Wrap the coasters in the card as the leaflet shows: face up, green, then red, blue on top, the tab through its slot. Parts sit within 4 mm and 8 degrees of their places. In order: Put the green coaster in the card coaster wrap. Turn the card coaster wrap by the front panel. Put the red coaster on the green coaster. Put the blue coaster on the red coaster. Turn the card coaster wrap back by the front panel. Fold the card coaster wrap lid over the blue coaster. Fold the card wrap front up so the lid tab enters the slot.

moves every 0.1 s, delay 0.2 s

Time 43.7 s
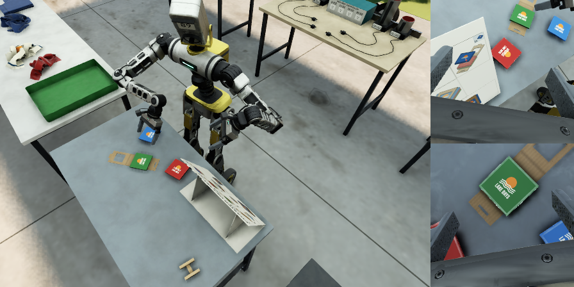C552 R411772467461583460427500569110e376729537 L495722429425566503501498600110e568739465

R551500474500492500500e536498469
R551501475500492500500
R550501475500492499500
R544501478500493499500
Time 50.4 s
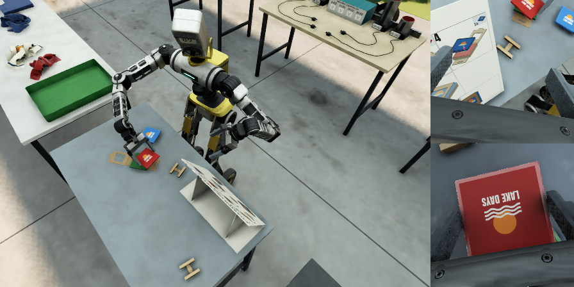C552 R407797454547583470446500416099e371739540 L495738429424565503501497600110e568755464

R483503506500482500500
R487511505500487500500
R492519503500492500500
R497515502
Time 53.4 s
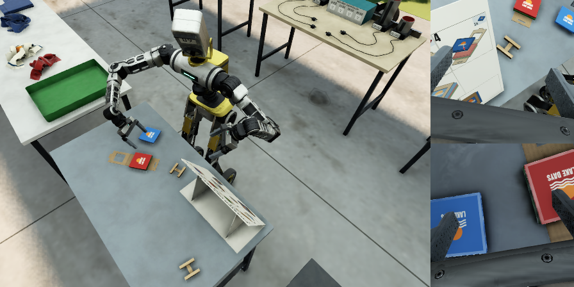C552 R396793484556581483471500404110e361737565 L495738429424565503501497600110e568756464

R504494535500503498500
R503496521
hold
hold
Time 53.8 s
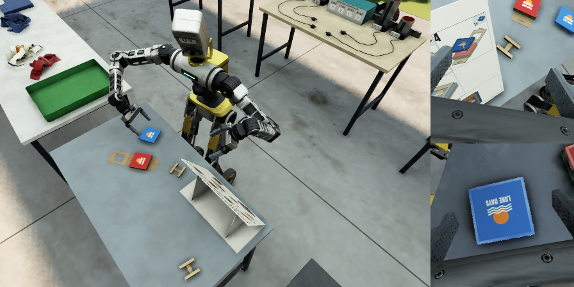C552 R399790503557579479465500406110e359734585 L495738429424565503501497600110e568756464

hold
R504513498
R508526496
R510530496
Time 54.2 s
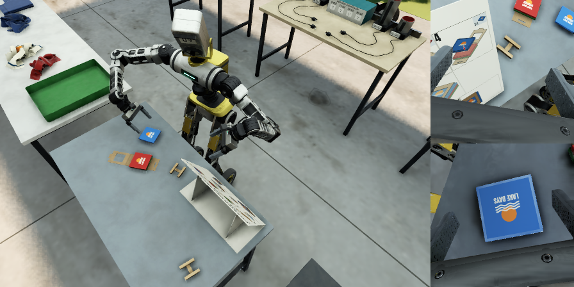C552 R399789505558579479465500406110e359734587 L495738429424565503501497600110e568756464

R509526497
R505522498
R503518499
R501516500
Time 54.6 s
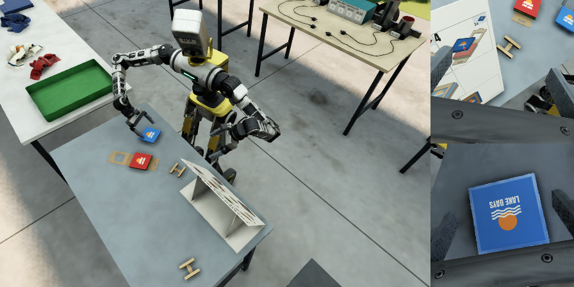C552 R402800504558579479465501406110e360739584 L495738429424565503501497600110e568755464

R500514500
R500509500
hold
hold
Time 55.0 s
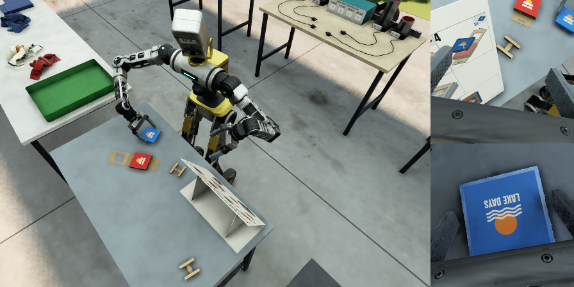C552 R403807503558579479465500406110e361742582 L495738429424565503501497600110e568755464

R500499500500500500478
hold
hold
hold
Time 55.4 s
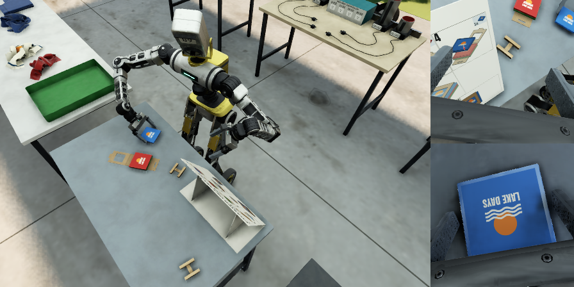C552 R403808503558579479465500406104e361742582 L495738429424565503501497600110e568755464

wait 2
R499486500 L487503509500501498500
R499473497499499500500 L474506519500501496500
R498472485499498501500 L464508526499501495500
R497479472500497500500e498494473 L460509529499501494500
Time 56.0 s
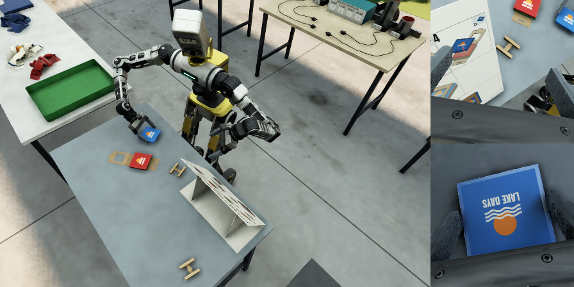C552 R403806503558579479465501406099e361742583 L493739430425566503502497600110e568755464

R497487464500497500500 L462509527500502494500
R496494463500497500500 L466507525500502495500
R497497466500497500500 L470506523500501497500e504455488
R497498473 L477505518500501498500e497468489
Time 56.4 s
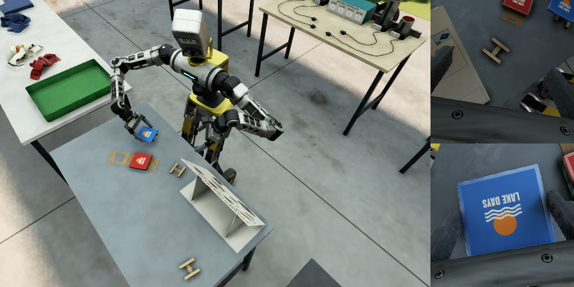C552 R402797493558579481469500405099e360739574 L477743442431573504504498600110e570745459

R497498478499499500500 L482504513500501498500e487494486
R498498480499499500500 L483503512500501498500e475516482
R498499481500498500500 L482504512500500498500e468523481
R497498476500498501500 L479505515500500497500
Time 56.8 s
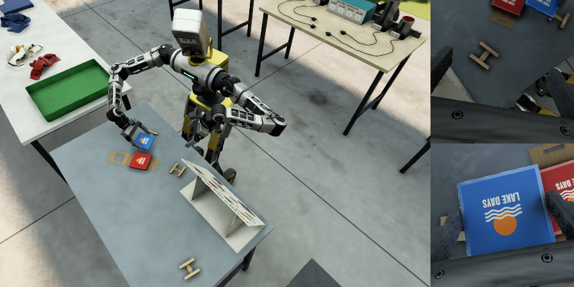C552 R401796481559579483472500404099e362740561 L467745450435576504505498600110e568733454

R496497464500497501500 L470507522499501496500
R495497457500496500500 L463508526499502495500
R495500460500497500500 L466507524499502495500
R497502471499498500500 L476505518499501496500
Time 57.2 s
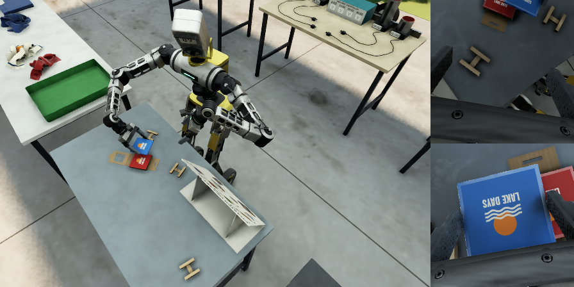C552 R399795470559579485476500403099e366740549 L457747457439579505506499600110e551742445

R499501486 L489502509
hold
R499500500 L500500500
hold
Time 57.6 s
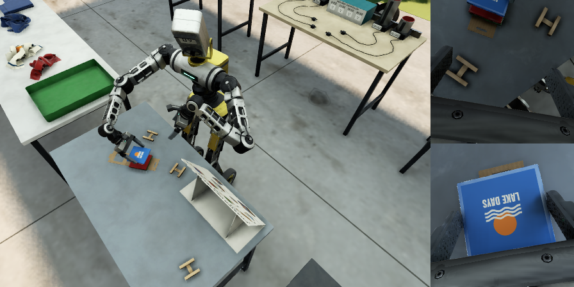C552 R398795457561579487479500402099e375740535 L447750464444583504507500600110e532745439

hold
R500513500
R500524500501500500500
R500525501
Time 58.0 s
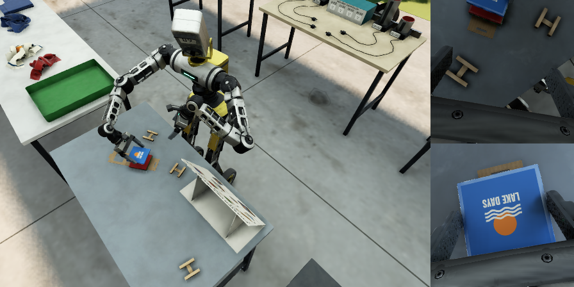C552 R398796457560579487479499402099e375740535 L447750464444582505507500600110e532746439

R499517500
R499512500
R500509500
R500506500
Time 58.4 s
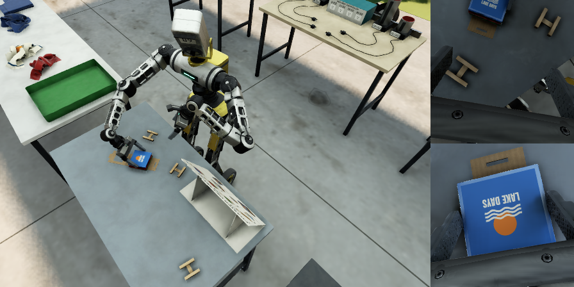C552 R397805457560579487479500402099e378744533 L447750464443582505507500600110e533746439

R500502500500500500511
hold
hold
hold
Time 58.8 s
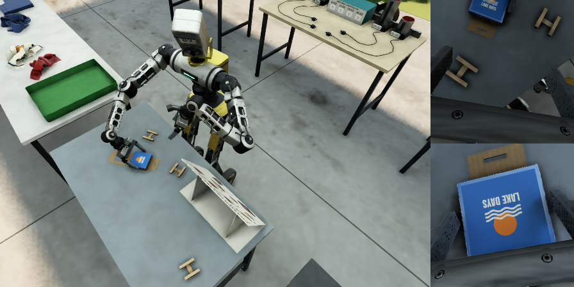C552 R397807457560579487479500402110e379746533 L447750464443582505507500600110e533746439

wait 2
R496485501500501500500 L493513497500501497484
R491472502500502500500 L485528494500502494500
R486473504499507498500 L479539492500503491500
R484485505499512496500 L477544491499504490500
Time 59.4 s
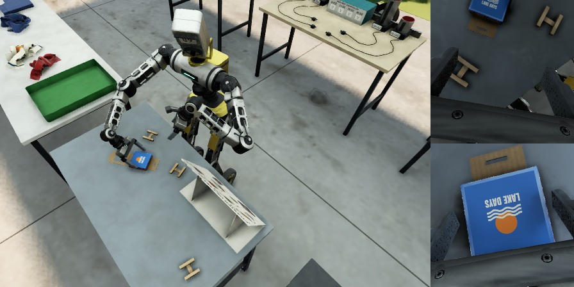C552 R397805458560579487479500402110e378745533 L446751464445583505508500600098e532746440

R482496506499516496500 L476546490499504490500
R483503506498518495500 L476546490498503490500
R483506506497519495500 L476546490498503490500
R483506506497518495460 L475546490498503490500
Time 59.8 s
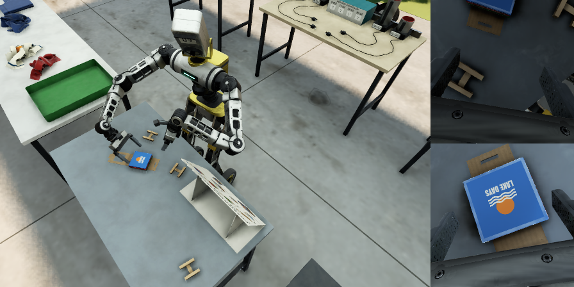C552 R389798460560576474460500408110e371742542 L435772459459591507514498599094e522752441

R485505505498516496460 L475546489498503490500
R487505504498513497460 L477544490497503491500
R492503502499507498460 L480538491498503492500
R498501501499502499460 L484529493498502494500
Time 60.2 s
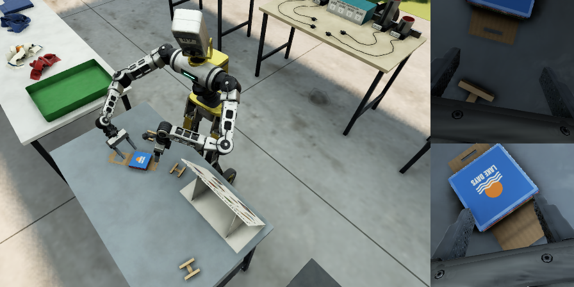C552 R383800462556571456438500421055e366746554 L424792455474596506518499598094e510756443

R500499499500500500470 L491516495499501497500
R500500500
R500500500500500500500
hold
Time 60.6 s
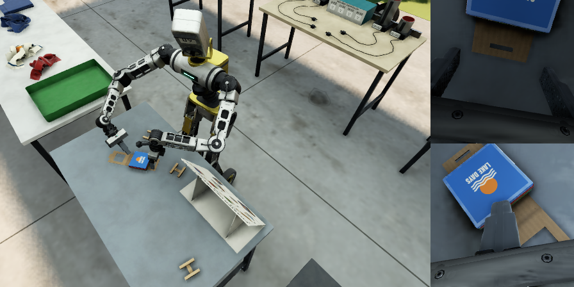C552 R381800463555570454435500424000e366747557 L419802453482598505521499598094e501758446

L500500500499500499500
L500504500498500495500
L500509499497500490500
L500511499497500488500
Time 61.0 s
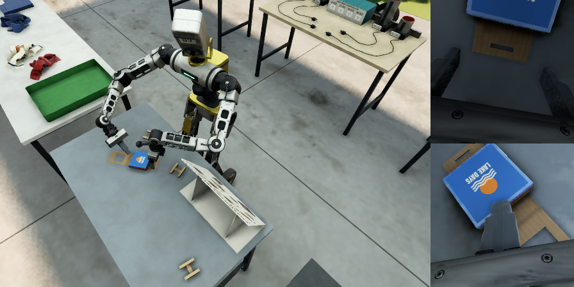C552 R381800463555569453435500424000e366747557 L419802453482598504521500598094e500758446

L501512499497500488500
L501513499498500491500
L501515500499500494500
L500515500
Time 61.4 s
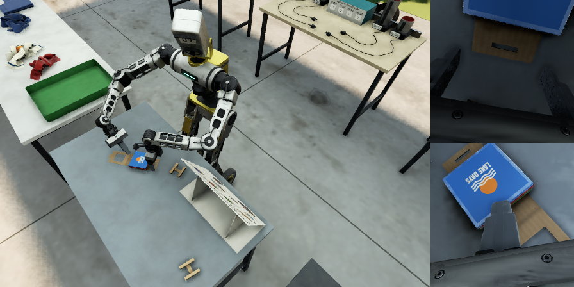C552 R381800463555570454435500424000e366747557 L419807452499600500521501598094e492756448

L500514500
L500509500
hold
hold
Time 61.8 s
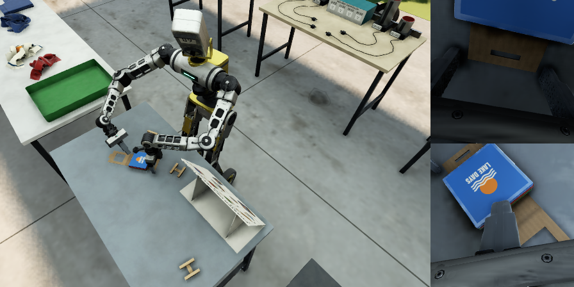C552 R381800463555570454435500424000e366747557 L419813452503600499521500598094e490757450

L500502500500500500481
hold
hold
hold
R500500500
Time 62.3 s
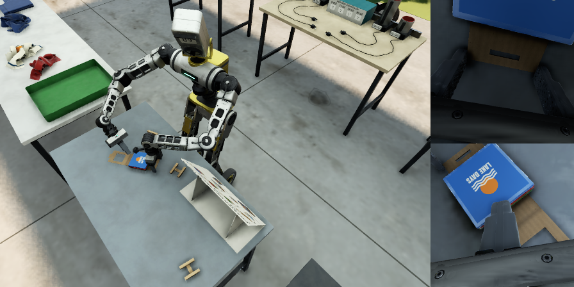C552 R381800463555570454435500424000e366747557 L419813452502600499521500598079e490758450

L500502501500500500495
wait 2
L500501500
R500501500 L501499501500499500500
L503499506500496500500
L505499510500492500500
L506499512500490500500
L506499513500489500500
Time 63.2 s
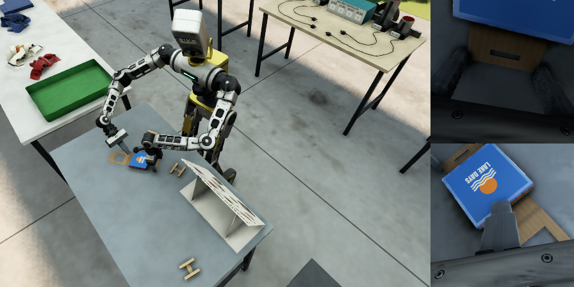C552 R381801463555570454435500424000e366747557 L420813453503600499519500598079e490758450

L506499513500489500500
L506499512500490500500e505509504
L507500512500490500500
L506500513500490500500
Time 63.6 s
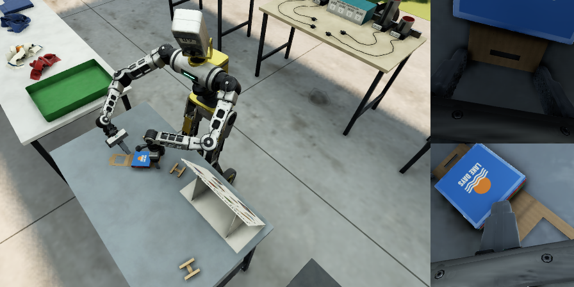C552 R381801463555569454435500424000e366747557 L422813459503600500503500600079e492760451

L506500513500490500500
L506500513500490500500
L507500513500490500500
L507500513500490500500
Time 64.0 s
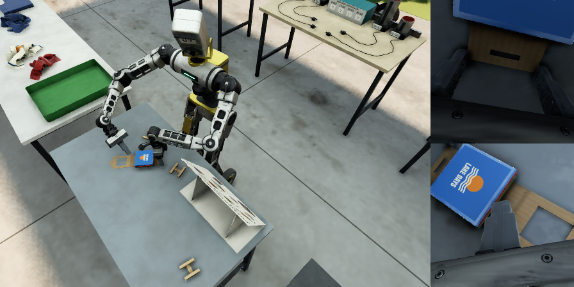C552 R381801463555570454435500424000e366747557 L425813463503600500490500599079e495764452

L506500513500489500500
L506500512500489500500
L506499512500490500500e503502501
L506500513500490500500e502497498
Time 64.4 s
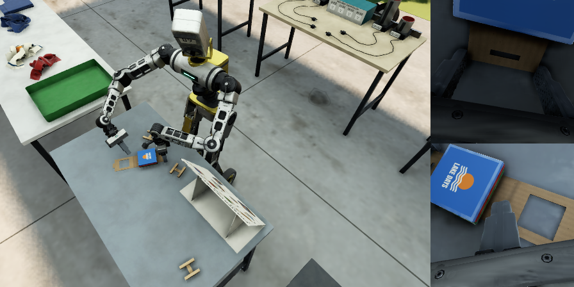C552 R381801463555569454435500424000e366747557 L428813469503600500472500596079e496767454

L506500513500490500500e502499499
L507500513500490500500e503503501
L507500512500490500500e502501500
L506500513500490500500e501498498
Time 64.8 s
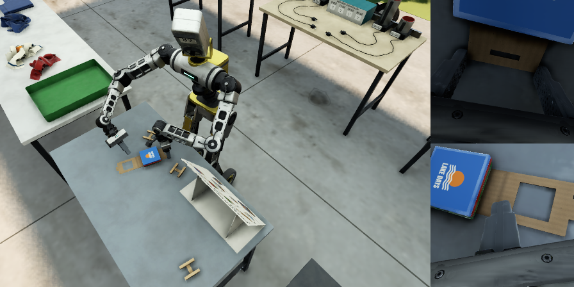C552 R381800463555569454435500424000e366747557 L430813475502600501458500591079e498767454

L506499513500490500500e501500499
L506500513500490500500e502503502
L506500513500490500500e501501500
L506500513500489500500e500497498
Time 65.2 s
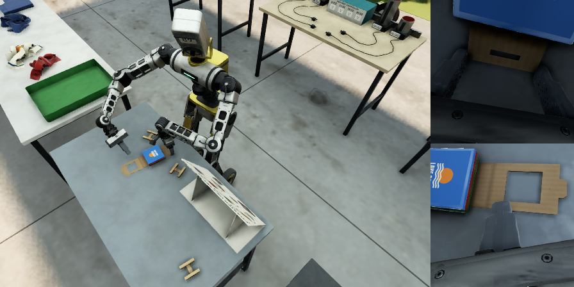C552 R381801463555569454435500424000e366747557 L433813480502600501444500583079e499767454

L506499512500489500500e501499499
L507499512500490500500
L507500512500491499500
L505500511500491500500e500501501
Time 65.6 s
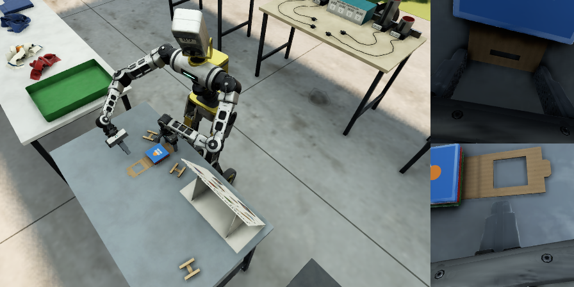C552 R381800463555570454435500424000e366747557 L436813486502600501432500573079e499767454

L502500507
L501500502500498500500
hold
hold
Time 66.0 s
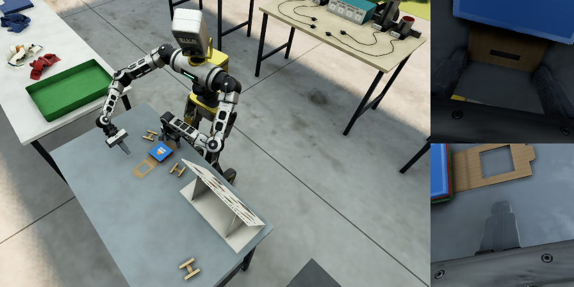C552 R381800463555570454435500424000e366747557 L438813490502600501424500565079e499768454

L500498500505500496500
L500496500511501491500e493492495
L500495499514501489500e489484491
L500494499514500488500e488481490
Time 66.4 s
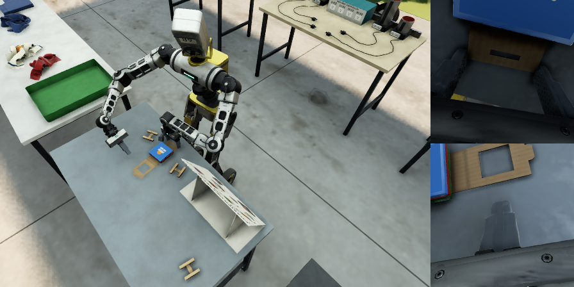C552 R382801463555570454435500424000e366747557 L438812490504600505423500564079e499768454

L499494499515500488500e487484494
L499494499515500488500e486486496
L498494498515500488500e485488498
L498494498515500488500e484488500
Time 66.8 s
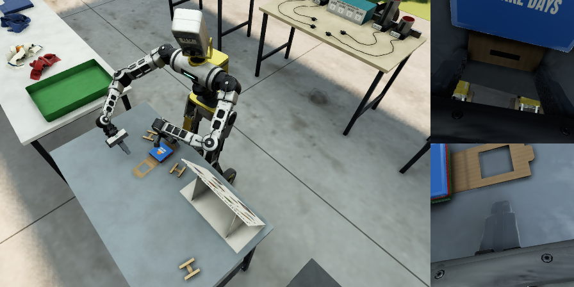C552 R381801463555570454435500424000e366747557 L438810490522594525424500565079e494761451

L498494498515500488500e482486501
L498495498514500488500e481485502
L498495497513500489500e481488504
L498496497511500491500e483492506
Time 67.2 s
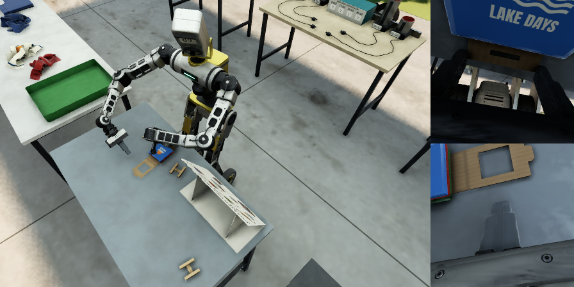C552 R381800463555570454435500424000e366747557 L437807489538581545424500565079e487756451

L498497498506500495500e490495504
L499499499502500498515
L500500500
hold
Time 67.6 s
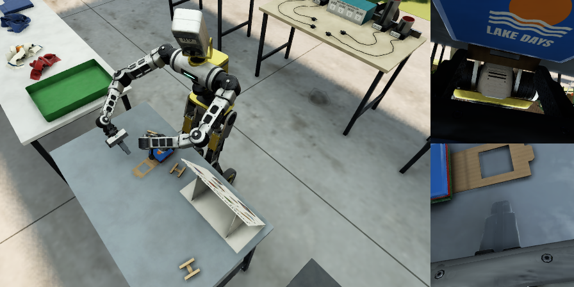C552 R381801463555570454435500424000e366747557 L436806488548567557424500565079e480752453

hold
hold
hold
L495488493498500501500e497486495
L489478485496500503500e495476492
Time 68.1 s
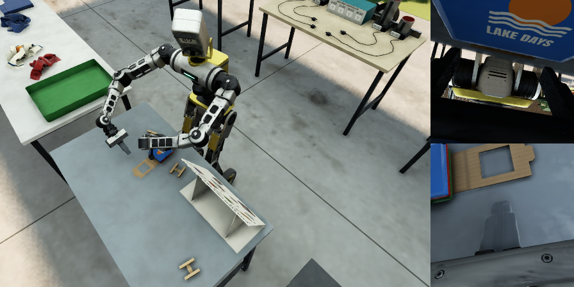C552 R381801463555570454435500424000e366747557 L436806488548567557424500565094e480752453

L482482477492499507500e493475493
L478493473489500509500e493482498
L475499471487500511500
L475502471487500511500
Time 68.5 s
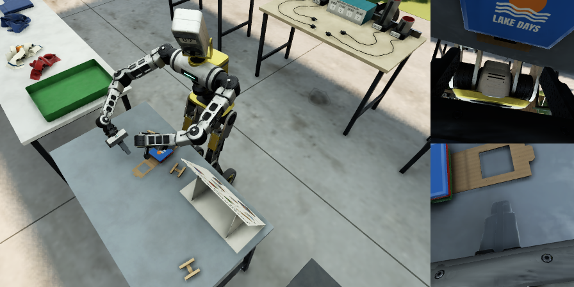C552 R381800463555569454435500424000e366747557 L432800482544573553423500564094e478744451

L475503470486500512500
L475502470486500512500
L476502471486500511500
L476502471486500511500
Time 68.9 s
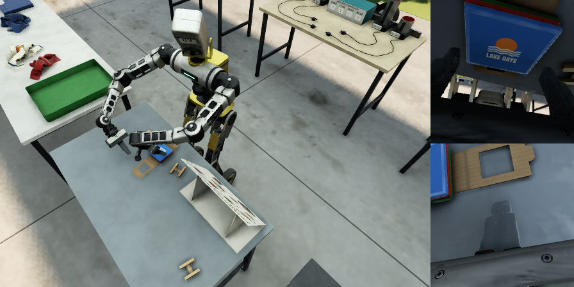C552 R381801463555570454435500424000e366747557 L421800470531587537423500564094e475739451

L475502470486500512500
L475500471487500512500
L479500475489500510500
L484501481491500508500
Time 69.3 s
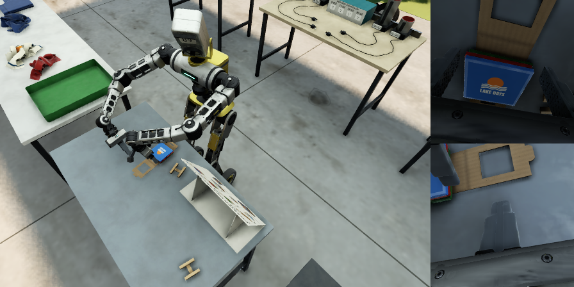C552 R381801463555570454435500424000e366747557 L410801456514598516424500564094e473735451

L491500489494500504500
L497500496
hold
hold
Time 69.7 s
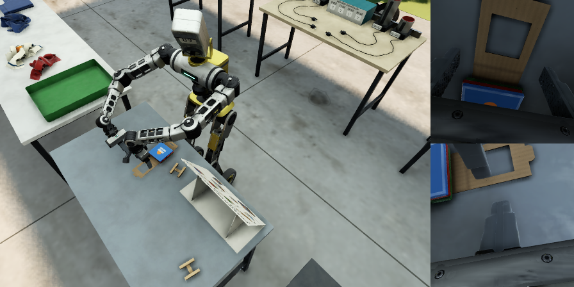C552 R381801463555570454435500424000e366747557 L404801449505600506424500565094e472733452

hold
hold
L497512499497500503500
L495522497494500506500
L496524497495500505500
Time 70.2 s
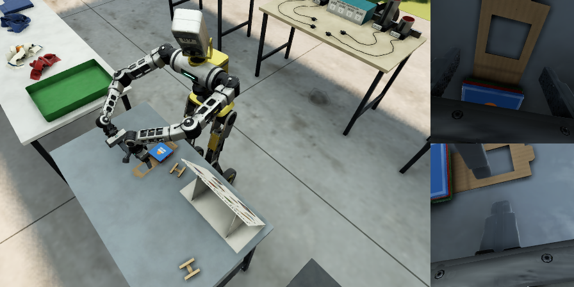C552 R381801463555570454435500424000e366747557 L404801449505600505424500565094e472733452

L497518498497500503500
L498516500
L500514500
L500509500
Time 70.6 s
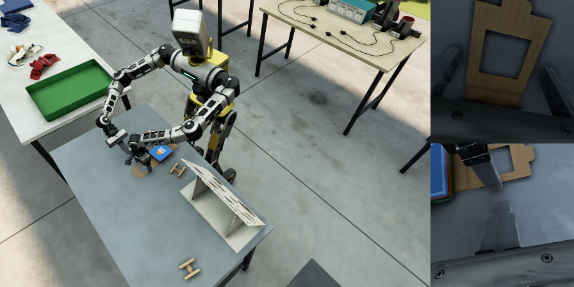C552 R381801463555570454435500424000e366747557 L402810448498600498424500565094e473737452

hold
L500502500500500500481
hold
hold
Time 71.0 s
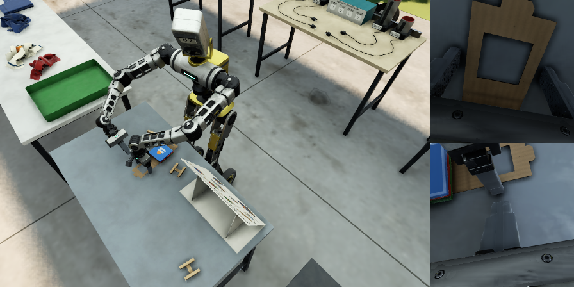C552 R382800463555570453435500424000e366747557 L402813448498600498424500565091e472739453

hold
L500502500500500501495
hold
hold
L500500499496500504500
